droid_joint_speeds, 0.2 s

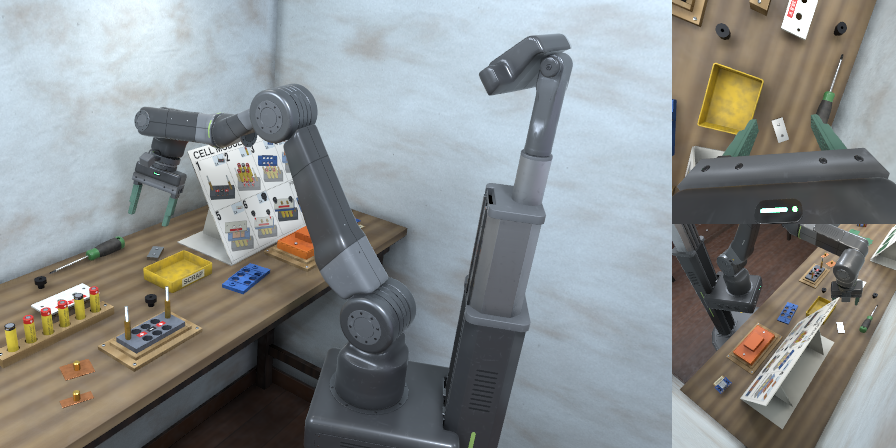R joints 21 42 55 17 77 66, 642 -223 951, 20 23 -95, 98 -2 20, 76. Torso joints 342. Base. Camera 15 1059 1587, 12 -90 -41, -98 -17 8

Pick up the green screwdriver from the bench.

[0.03, 0.74, -1.14, 0.22, 0.65, 1.29, 0.31, 0.000, 0.000, 0.000, 0.00]
